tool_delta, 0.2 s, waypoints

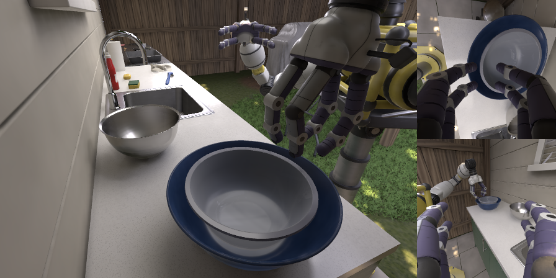R 173 106 1082, -10 7 -99, -100 2 10, 202, tips 29 -117 235, 29 116 235, -29 116 235, -29 -116 235. L 192 233 391, -20 98 -9, -90 -22 -38, 50, tips 29 38 234, 29 -38 235, -29 -38 234, -29 37 234. Camera 427, -1 51 86, 100 1 0

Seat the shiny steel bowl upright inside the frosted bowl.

R500500500 L495503501500500501490t500495500i500505500m500504500r500495500
